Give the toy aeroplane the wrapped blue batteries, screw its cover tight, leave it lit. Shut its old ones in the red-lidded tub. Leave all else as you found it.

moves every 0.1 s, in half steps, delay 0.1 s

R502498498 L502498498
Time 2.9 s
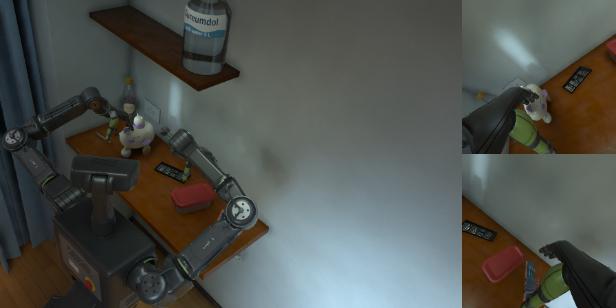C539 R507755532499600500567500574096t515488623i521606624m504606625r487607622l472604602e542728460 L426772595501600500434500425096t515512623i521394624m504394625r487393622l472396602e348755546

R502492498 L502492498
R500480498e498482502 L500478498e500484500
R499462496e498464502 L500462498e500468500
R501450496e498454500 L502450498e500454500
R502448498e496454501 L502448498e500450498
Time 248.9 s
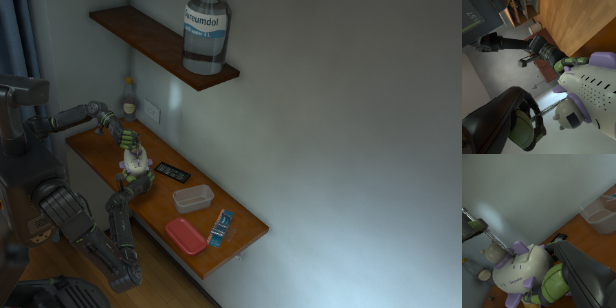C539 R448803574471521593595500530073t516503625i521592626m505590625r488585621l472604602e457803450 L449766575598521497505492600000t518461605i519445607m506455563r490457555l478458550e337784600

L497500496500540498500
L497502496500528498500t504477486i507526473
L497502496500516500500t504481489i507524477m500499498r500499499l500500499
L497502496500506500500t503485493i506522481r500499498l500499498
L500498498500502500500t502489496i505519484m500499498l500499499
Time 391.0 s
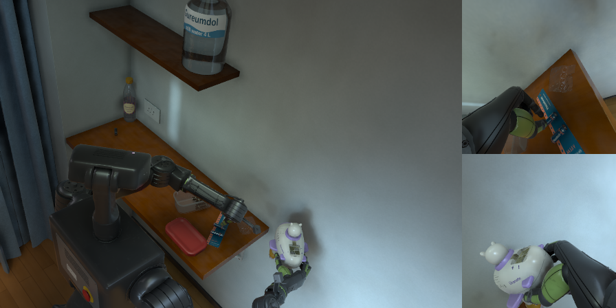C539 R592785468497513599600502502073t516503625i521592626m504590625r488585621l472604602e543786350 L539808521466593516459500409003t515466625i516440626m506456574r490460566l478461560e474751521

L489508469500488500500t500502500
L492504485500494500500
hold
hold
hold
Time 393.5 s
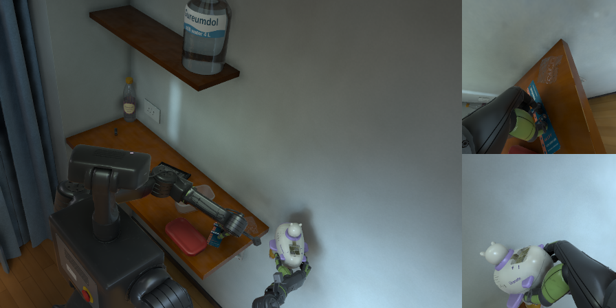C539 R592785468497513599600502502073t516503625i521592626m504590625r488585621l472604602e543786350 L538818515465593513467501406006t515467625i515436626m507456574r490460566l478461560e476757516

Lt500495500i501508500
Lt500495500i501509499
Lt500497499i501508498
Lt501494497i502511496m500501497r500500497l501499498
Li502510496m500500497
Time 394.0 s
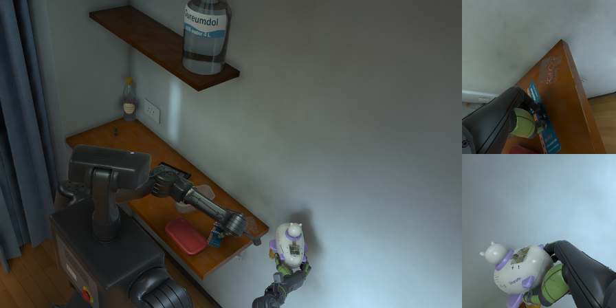C539 R592785468497513599600502502073t516503625i521592626m504590625r488585621l472604602e543786350 L538818515465593513467501406002t515465625i515441627m507456574r490460566l478461560e476757516

Lt501492497i501508497m500500497r500500497l501500497
Lt500493498m500500497r500500497l500500497
hold
Lm500500497r500500497l500500498
Rt505554487 Lt501493498m500500497l500499498
hold
Lm500500497r500499498l500499498
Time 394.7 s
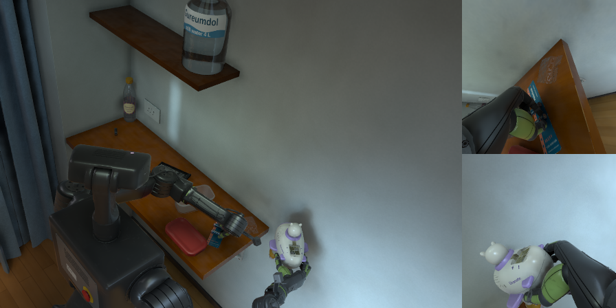C539 R592785468497513599600502502073t516503625i521592626m504590625r488585621l472604602e543786350 L538818515465593513467501406002t515465624i516441626m507456568r490460560l479460554e476757516

L496498499
L496494499
L496490501
L496488501t501495499i501505499m500500501r499499500e502488502
Lr499499501l500500501
Lt501494499m500500502
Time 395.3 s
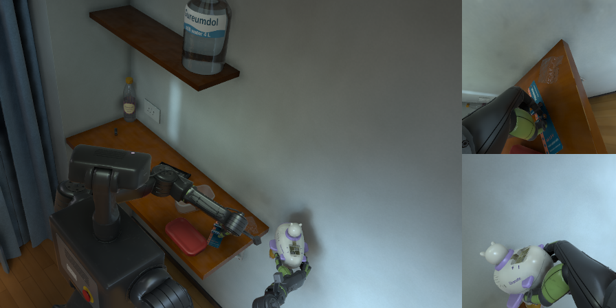C539 R592785468497513599600502502073t516503625i521592626m504590625r488585621l472604602e543786350 L537817515465593512467500406002t515465624i516441626m507456565r490459558l478460553e476756517

Lr500500502
hold
L498494500
L496480501
L496464501
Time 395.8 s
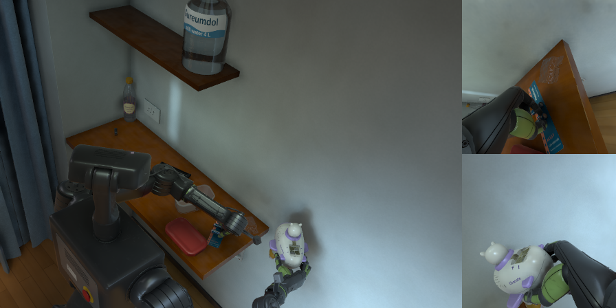C539 R592785468497513599600502502073t516503625i521592626m504590625r488585621l472604602e543786350 L537816515465593512467500406002t516465625i516440626m507456567r490459560l478460554e476756517

L498458500
L498460498
L498474498
hold
hold
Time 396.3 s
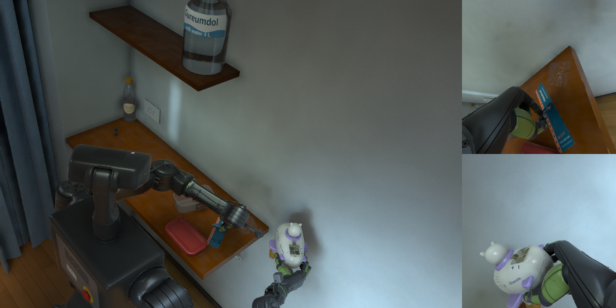C539 R592785468497513599600502502073t516503625i521592626m504590625r488585621l472604602e543786350 L537808515465593513467500406002t516465625i516440626m507456567r490459560l478460554e476752518

R467498535e498524529 L504452483491500483500e494456517
R436500570500502500500e491550562 L511408464483502466500e483420533
R422498585502504500500e482562582 L512390456477500457500e473430536
R424498584 L511396454474498451500
R425502582500502500500 L512406458471492444500e459460537
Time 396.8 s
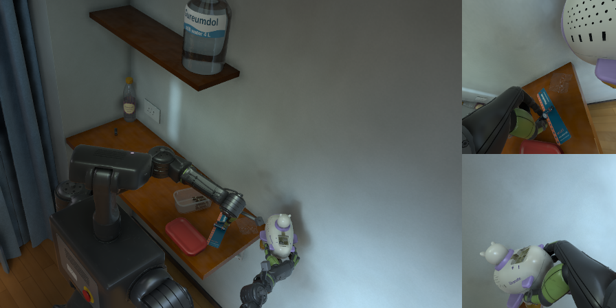C539 R582786480499513599600502501073t516503625i521592626m504590625r488585621l472604602e541795361 L540793508484599502466497406002t516465625i516440626m507456567r490459560l478460554e473740524

R427502580500502500500 L510416462469488440500i501507498l501500501e455472537
R427500580502502500500 L504426473471484440500t501493498r500500499l501500500e447496540
R425502582502502500500 L496438486473482439500i501508497m500500499
R425498582502502500500e452528594 L486442502475478439500i501507498l500500499
R427502582500502500500e451520590 L476448514475476439500t500495498i500506498e435550536
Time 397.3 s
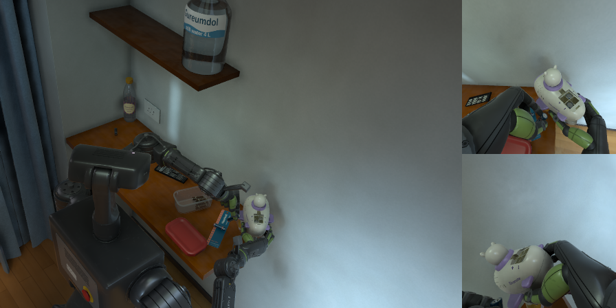C539 R563787502501513599600502498073t516503625i521592626m504590625r488585621l472604602e530808385 L544771498539589478473488405002t516465625i516441626m507456567r490459560l479460554e460736534

R429502581500502500500e447514589 L465456523477474439500
R432502575500502500500e447508581 L456470533481474438500m500500501l501500501
R456498545502502500500e467502549 L441496539485474438500i501505499r500500501e404588519
R484498513 L429522539489474439500e389630501
L426550533494478444500e378634480
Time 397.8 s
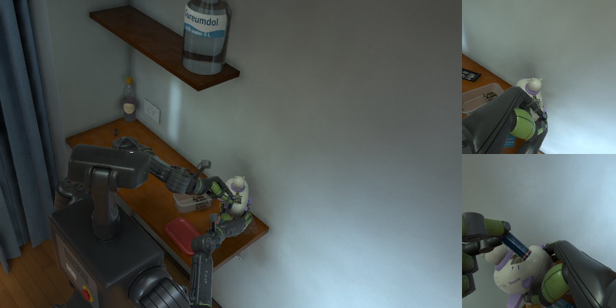C539 R546789522504513599600502496073t516503625i521592626m504590625r488585621l472604602e517812406 L536760506585547477485480403002t515465624i516441626m507456567r490459560l479460554e438753542

L427566527497480452500t501494499i501507498
L449550514499488470500t501493498r500500499
L480520503500496488500i501508497m500500499l500500499
Li501507498r500500498
Lt501495499i501505498r500500499
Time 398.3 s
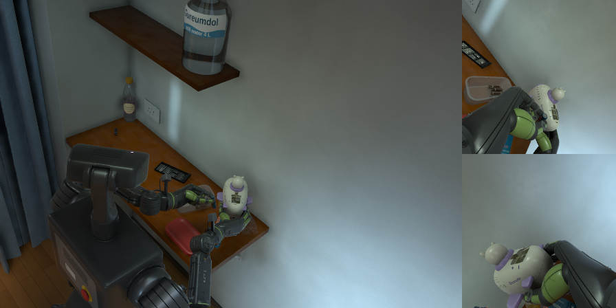C539 R545789522504513599600502496073t516503625i521592626m504590625r488585621l472604602e517812406 L521770512598513488491479403001t516465624i516441626m507456567r490459560l479460554e414775537

hold
Lm500500501r500500501l500500501
L499496496
R499496494 L501498494
L501498494
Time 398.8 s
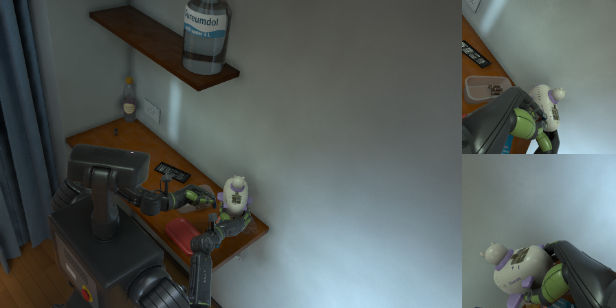C539 R546789522504513599600502496073t516503625i521592626m504590625r488585621l472604602e517812406 L522770512598513488491479403002t516465625i516441626m507456567r490459560l478460554e414775537

R501496496
hold
hold
L507470495e516506498
L517444491498502502500e537512492
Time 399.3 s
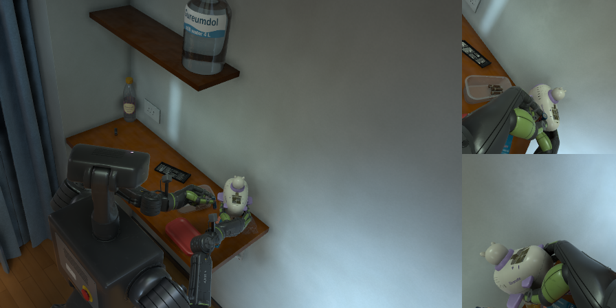C539 R546789522504513599600502496073t516503625i521592626m504590625r488585621l472604602e517812406 L522769512598514488491479403002t516465625i516440626m507456568r490459560l478460554e415775537

L532442495496502503500e551520488
L547458501496502503500e558526481
L558478509e556534471
L563492515e551526474
L559502515
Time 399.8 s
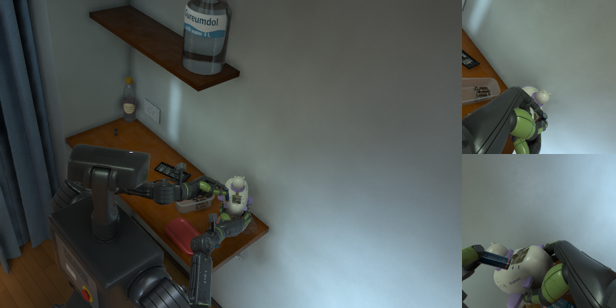C539 R546789522504513599600502496073t516503625i521592626m504590625r488585621l472604602e517812406 L534759513598515487490477403002t516465625i516440626m507456568r490459560l478460554e428781533

L552506512
L531514505
L510518500
L498512498
hold
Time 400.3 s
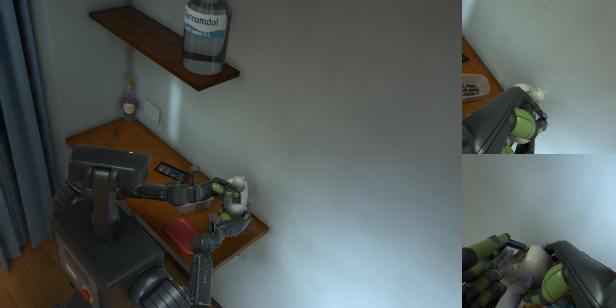C539 R546789522504513599600503496073t516503625i521592626m504590625r488585621l472604602e517812406 L543762516598515487491477403002t516465625i516440626m507456568r490459560l478460554e434784529

hold
hold
L499498496502500498500
L497498496505498495500
L497502496
L497502496
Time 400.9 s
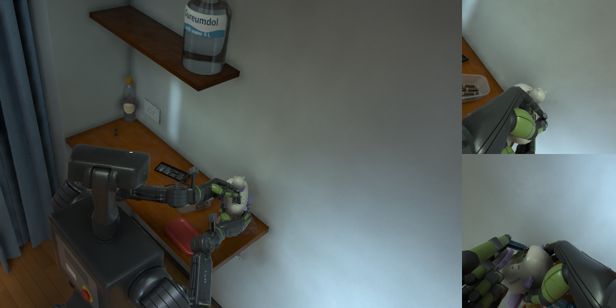C539 R546789522504513599600503496073t516503625i521592626m504590625r488585621l472604602e517812406 L543762516598513488491479403002t516465625i516440626m507456568r490459560l478460554e434785529

L498504498
hold
L496500501
L494498503502500502500
L498496500509500509500e504484512
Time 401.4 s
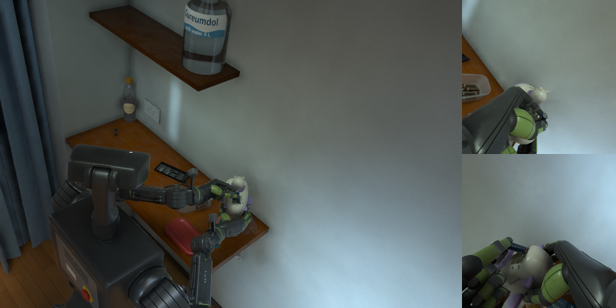C539 R546789522504513599600502496073t516503625i521592626m504590625r488585621l472604602e517812406 L542764516598513488491479403002t516465625i516440626m507456568r490459560l478460554e433785529

L503494493517500516500
L506494489519500517500
L506496489521500519500
L506496489521500519500
L506498487519500517500e525478506
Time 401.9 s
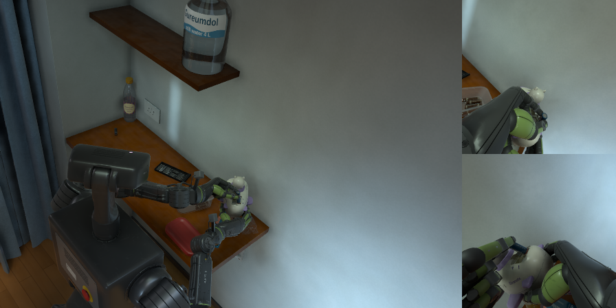C539 R546789522504513599600502496073t516503625i521592626m504590625r488585621l472604602e517812406 L543764515595529492493494400002t516465625i516440626m507456568r490459560l478460554e437781531

L505500491512500510500
L501500496
hold
hold
hold
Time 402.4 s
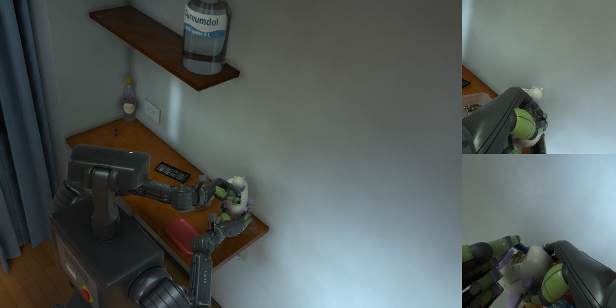C539 R546789522504513599600502496073t516503625i521592626m504590625r488585621l472604602e517812406 L544764514593535494493501400002t516465625i516441626m507456568r490459560l478460554e440778531

L499502496
L501506496
L502512498
L500514498i500504499
L497510496t500498500i500501500
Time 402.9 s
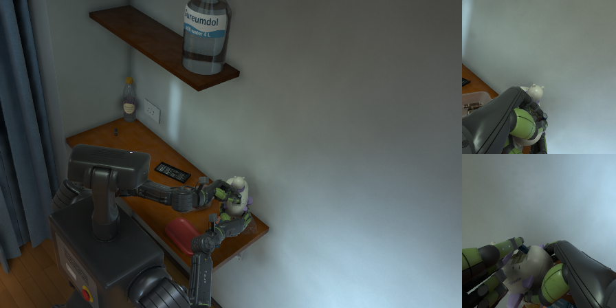C539 R546789522504513599600503496073t516503625i521592626m504590625r488585621l472604602e517812406 L544767514593535494493501400002t516465625i516440626m507456568r490459560l478460554e440779531

Lt500501500i500499500
Lt500504500i500497500
L500496498t500505500i500496500
hold
Li500498500
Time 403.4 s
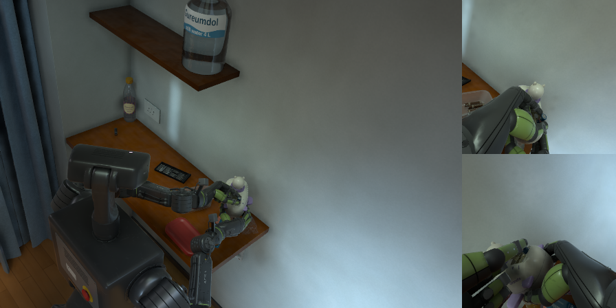C539 R546789522504513599600502496073t515503625i521592626m504590625r488585621l472604602e517812406 L544768513593535494493501400008t516469625i516437626m507456568r490459560l478460554e439780531

Lm500500502r500500502l500500502
Lr500501504
Lr500501505
Lt499500500m499500502r500501503l500500502
Li499501499m499500502r500500502
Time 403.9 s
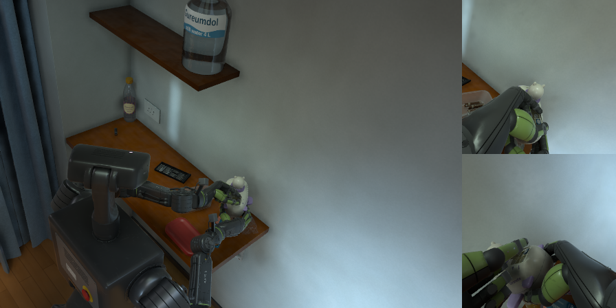C539 R546789522504513599600503496073t515503625i521592626m504590625r488585621l472604602e517812406 L544767514593535494493501400010t516470625i516435626m507456569r490460564l478460556e439780531

Ll500500502
Lm500500502r500500501
Lm500500502
Lm500500502l501501501
Lm500500502
L496494499
L476478500
L456460501
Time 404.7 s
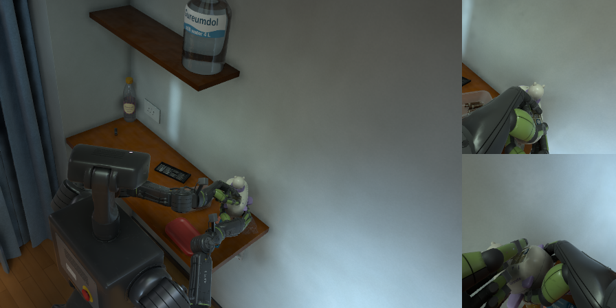C539 R546789522504513599600503496073t515503625i521592626m504590625r488585621l472604602e517812406 L544767514593535494493501400009t515470625i515436625m506456574r490460566l479461559e439780531

L445452500e473476522
L449454500
L469472499
L490490498
hold
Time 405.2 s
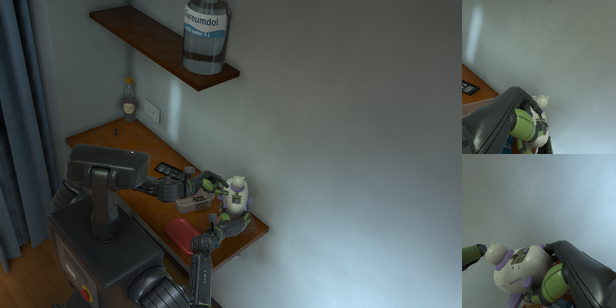C539 R546789522504513599600502496073t515503625i521592626m504590625r488585621l472604602e517812406 L532758514593535494493501400009t515470625i515436625m506456574r490460566l479461559e434775535

hold
hold
hold
R534494458 L530522481506510529500t500501499i500499500
R569492419500498500500e557494421 L559550465513520557500
R586492400500496500500e572482398 L564566458516524566500t500501500e582456492
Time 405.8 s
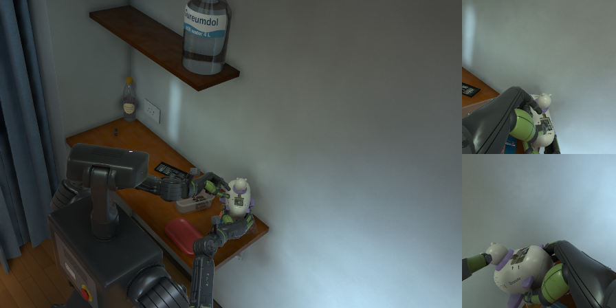C539 R550789517504513599600502496073t515503625i521592626m504590625r488585621l472604602e519812403 L536762512587548491488503401010t515471624i515436625m506456574r490460566l479461559e437774535

R584490400e565474397 L551576462516524568500e573458487
R580490403500496500500e557466396 L531580475518522568500e564466484
R577492406e553456395 L514582488520520566500e558472479
R577490407502498500500e545446398 L504580501522518565500e553474478
R579490407502498500500 L498578512524516567500e551474476
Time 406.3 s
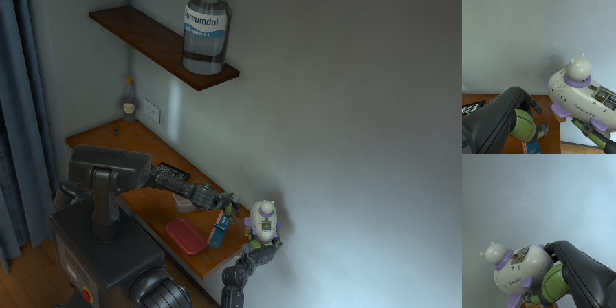C539 R573787490500513599600503500073t515503625i521592626m504590625r488585621l472604602e536804374 L545786506539592492466506406011t515471625i515435625m506456574r490460566l479461559e456764531

R581492407500498500500 L490572528524514567500e549474474
R574492414500498500500 L485566545526510565500
R545492447500498500500 L482562565528504565500
R511494482 L479556574527500561500
L483532551516498536500
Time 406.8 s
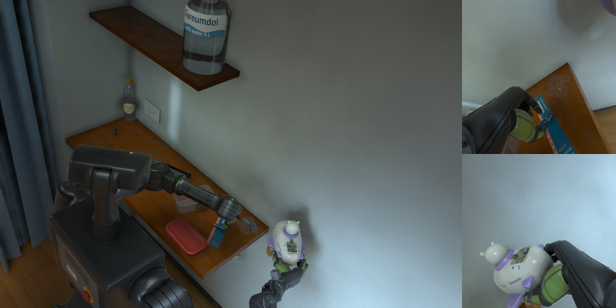C539 R590785470497513599600503502073t515503625i521592626m504590625r488585621l472604602e543788352 L541806519478596515455504411011t515471625i515435625m506456574r490460566l479461559e469758524

L493508519506500511500
hold
L498496498
hold
hold
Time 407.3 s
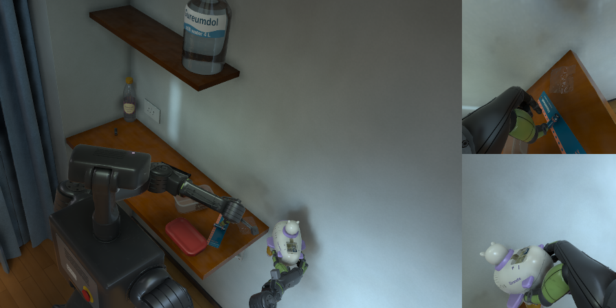C539 R590785471498513599600503502073t515503625i521592626m504590625r488585621l472604602e543788352 L539808523468593520454504411011t515471625i515435625m506456574r490460566l479461559e472758521

R498498502
R496498503 L496498503
hold
R496496501 L496498501
hold
hold
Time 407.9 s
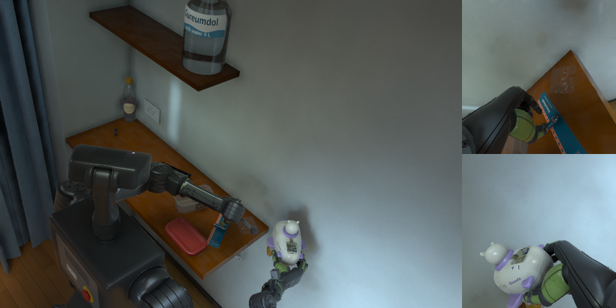C539 R590785471498513599600503502073t515503625i521592626m504590625r488585621l472604602e543788352 L539808524468593520454504411011t515471625i515435625m506456574r490460566l479461559e471758522

L498516500500502500500
L498534498
L498538498500502500500
L500532498500504500500
L498524498
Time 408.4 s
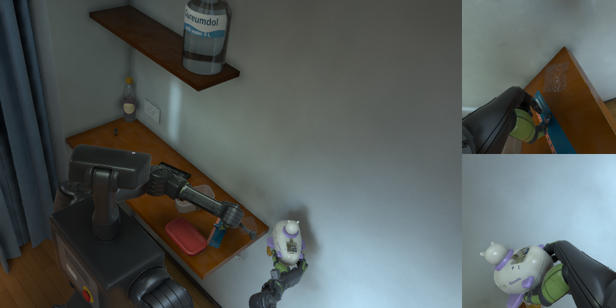C539 R590785471498513599600503502073t515503625i521592626m504590625r488585621l472604602e543788352 L540815524468593520453503412011t515471625i515435625m506456574r490460566l479461559e471761520

L498516498
L498506500e504498497
L496504501
Lt503500500
hold
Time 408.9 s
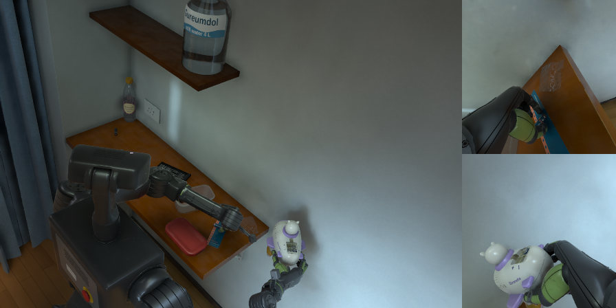C539 R590785471498513599600503502073t515503625i521592626m504590625r488585621l472604602e543788352 L540818523468593521452503412010t513471624i515435625m506456574r490460566l479461559e471762520

L494504501500498500500
L494504501500492500500t504500500
L494502499500486500500
Lt504501500
L496502499500496500500i499499501
Lt505502501
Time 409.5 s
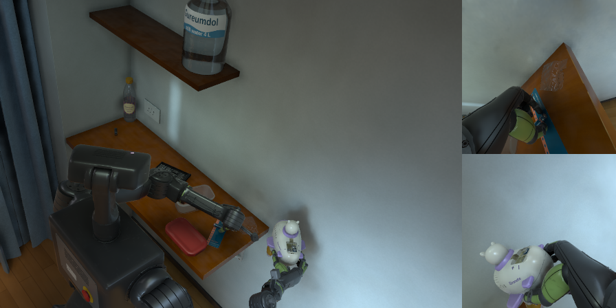C539 R590785471498513599600503502073t515503625i521592626m504590625r488585621l472604602e543788352 L540818523467593519458503409010t514471624i515435625m506456574r490460566l479461559e472762519

Lt502497501i500504501
Li501506500
Lt501495500i501507499
L496504501t501494500i501509499
Lt501493500
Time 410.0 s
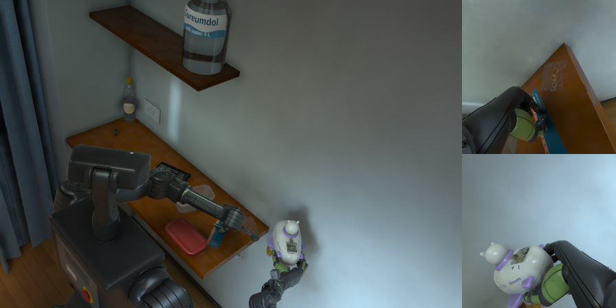C539 R590785471498513599600503502073t515503625i521592626m504590625r488585621l472604602e543788352 L540818523467593518458503409007t514470625i515439626m506456574r490460566l479461559e473762518

Lt502496500i501506500
Lt502494498i501504498
Lt502491497i501507497m500500497r500500497l500500498
hold
Lt502490498i502510498m500500497r500500497l501500497
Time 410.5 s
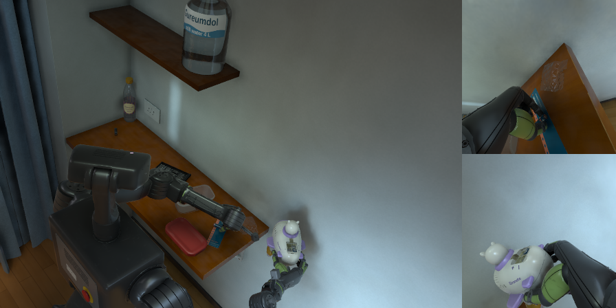C539 R590785471498513599600503502073t515503625i521592626m504590625r488585621l472604602e543788352 L540818523467593519459503409003t514467625i516442626m506456574r490460566l479461559e473762518

L496504499500500500500m500500497r500500497
Lm500500497r500500497l501499498
Li501509497m500500497r500500497l500500498
hold
Lm500500497r500499498l500499498
L494502499
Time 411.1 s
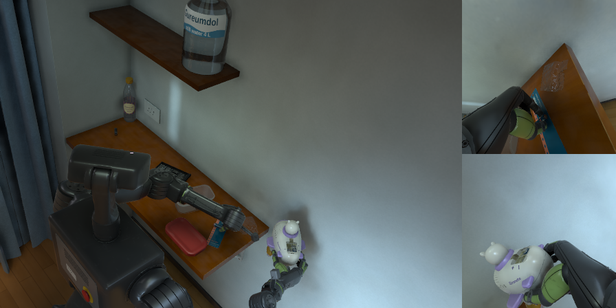C539 R590785471498513599600503502073t515503625i521592626m504590625r488585621l472604602e543788352 L540818523467593519459504409002t514467625i516443626m506456568r490460560l479460554e473762518

L496498499
L496494501r499499499
L496490501
L496490501t501492498i501507498
Rt507554487m501480498 Lm500500501r500500501l500501501
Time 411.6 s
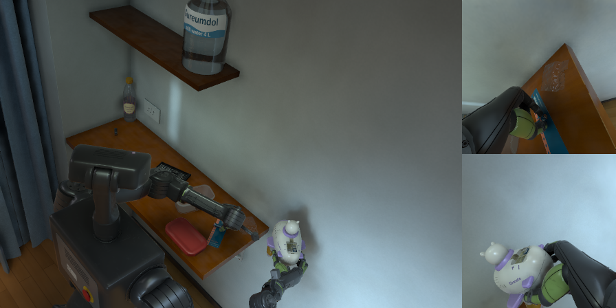C539 R590785471498513599600503502073t515503625i521592626m504590625r488585621l472604602e543788352 L540817523467593519458503409002t514467625i516443626m506456566r490459559l479459553e473762519

hold
Lm500500502
hold
L498488498
L498472498
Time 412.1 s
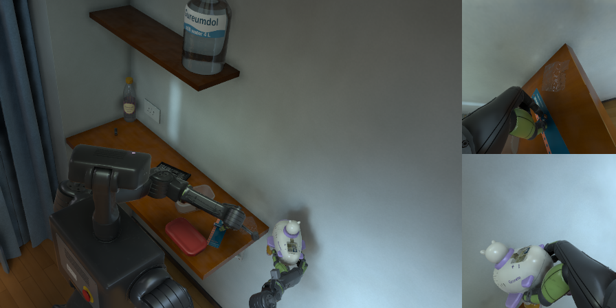C539 R590785471498513599600503502073t518503625i521592626m504590626r488585621l472604602e543788352 L540816523467592519459503409003t514467625i516443626m506456568r490459560l478460554e473762519

L496460501
L496456501
Rt504554486i498463495 L498466500
L498482498
hold
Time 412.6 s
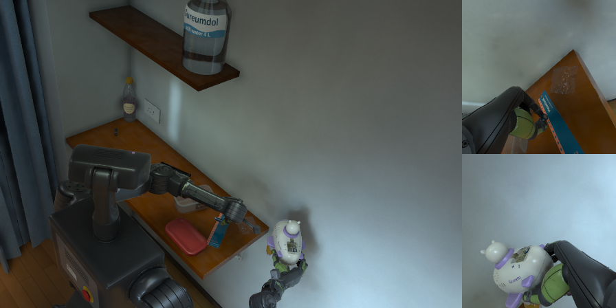C539 R590785471498513599600503502073t517503625i520592626m504590626r488585621l472604602e543788352 L540808523467593519459504409003t514467625i516443626m506456568r490459560l478460554e473758520

hold
Rt503554486
R482496517 L490482500498498484500
R457498547 L475454496495496456500e442496555
R434500571500502498500 L461434496493494438500
R427498580t503554487e478556580 L455428495492494430500
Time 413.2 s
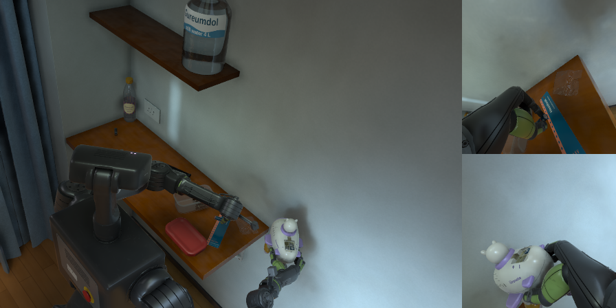C539 R587786475498513599600503502073t516503625i520592626m504590626r488585621l472604602e543792356 L538803522481597517461508408003t514467625i516443626m506456568r490459560l478460554e467758526

R429498577500502498500e474550583 L456428492491494429500
R430500575500502498500e468546586 L458430490491494429500i501508497
R430502575500502498500e463542589 L460430490492494430500t500491497i501509497m500500499
R431502577500502498500e459536589 L462432490492494430500t500490497
R431500577502502498500e455530588 L462436490491494429500i502509497m500500498r500499499l500499499
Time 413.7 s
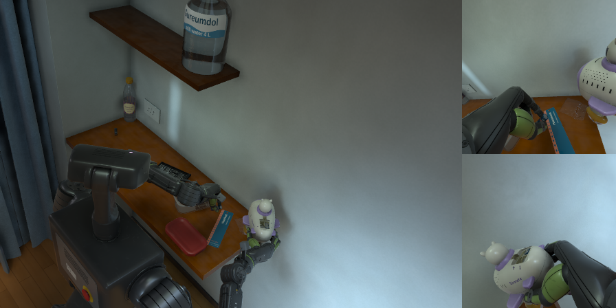C539 R568787497501514599600501499073t515503625i520592626m504590626r488585621l472604602e534805379 L529784520544589508475521405002t514467625i516443626m506456568r490459560l478460554e442761539

R431500577502504498500e450524586 L462436490491494429500
R430500575500504498500e448516585 L468448491493496442500
R430502575500502498500e448510583 L485472494496498470500
R444500561e459504565 Lt502491498i501508498
R472500529 Lt502493498i500507498
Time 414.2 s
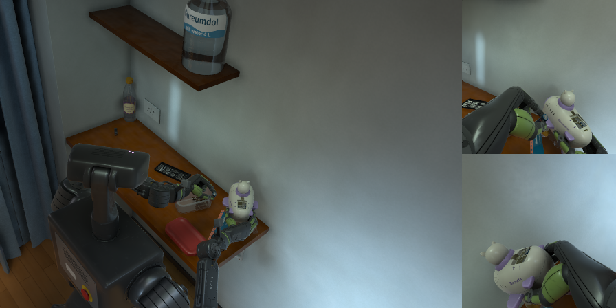C539 R549789518504515599600499496073t515503625i520592626m504590626r488585621l472604602e521811402 L522768517583555505491522403002t513467625i517443626m506456566r490458559l478459553e426767540

Lm500500501r500500501l501501501
R503496493500500500500
Lm500500502r500501501
hold
hold
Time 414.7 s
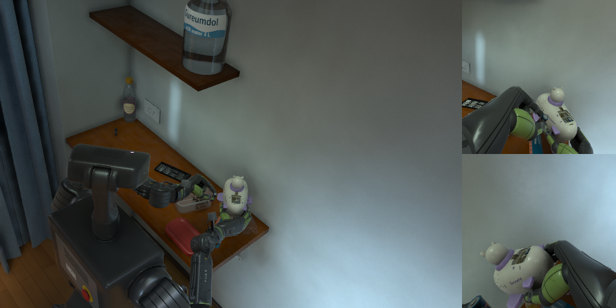C539 R546789522504515599600499496073t514503625i520592626m504590626r488585621l472604602e518811406 L523769517583555505491522403003t514467625i516443626m506456567r490458560l479460554e426767540

hold
R501498496 L501498496
hold
L501498496502500500500
R499496496
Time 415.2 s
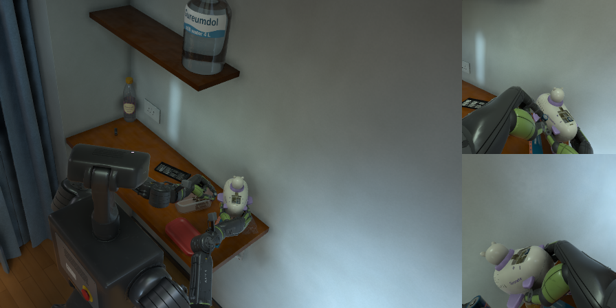C539 R546789522504515599600499496073t514503625i520592626m504590626r488585621l472604602e518811406 L523769517583555505491522403003t514467625i516443626m506456568r490459560l479460554e426768540

hold
L500496498
L503474495498496498500
L511450494493494497500
L527450494493494497500
L542462498496494499500
